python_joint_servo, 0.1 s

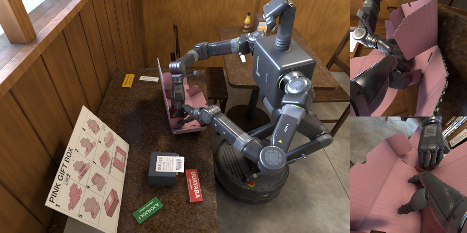R joints 75 31 -67 91 88 -67 -34, 518 -42 16, 1 1 -100, 10 100 1, 87, tips 16 -3 125, 21 97 127, 5 102 125, -12 102 121, -28 101 104. L joints 66 48 -64 114 61 -41 -48, 548 90 48, 70 -8 -71, 8 100 -3, 0, tips 15 -40 123, 22 -52 125, 5 -51 125, -12 -49 122, -28 -50 110. Torso joints 173. Base. Camera 690 922 899, -10 -71 -70, -99 15 0
right.servo_j([1.316, 0.548, -1.162, 1.587, 1.539, -1.173, -0.585])
right.gripper.move(0.087)
right.move_thumb(0.016, -0.003, 0.125)
right.move_index(0.021, 0.097, 0.127)
right.move_middle(0.005, 0.102, 0.125)
right.move_ring(-0.012, 0.102, 0.121)
right.move_little(-0.028, 0.101, 0.104)
left.servo_j([1.146, 0.841, -1.112, 1.982, 1.063, -0.720, -0.835])
left.gripper.move(0.000)
left.move_thumb(0.015, -0.040, 0.123)
left.move_index(0.022, -0.052, 0.125)
left.move_middle(0.005, -0.051, 0.125)
left.move_ring(-0.012, -0.049, 0.122)
left.move_little(-0.028, -0.050, 0.110)
torso.move(0.173)
base.move(0.000, 0.000, 0.000)

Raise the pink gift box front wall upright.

right.servo_j([1.302, 0.551, -1.169, 1.578, 1.533, -1.166, -0.594])
right.gripper.move(0.085)
right.move_thumb(0.015, -0.002, 0.125)
right.move_index(0.021, 0.098, 0.126)
right.move_middle(0.004, 0.101, 0.126)
left.servo_j([1.129, 0.847, -1.111, 2.004, 1.030, -0.733, -0.791])
left.move_thumb(0.024, -0.078, 0.100)
left.move_index(0.019, -0.032, 0.115)
left.move_middle(0.005, -0.042, 0.120)
left.move_ring(-0.011, -0.041, 0.118)
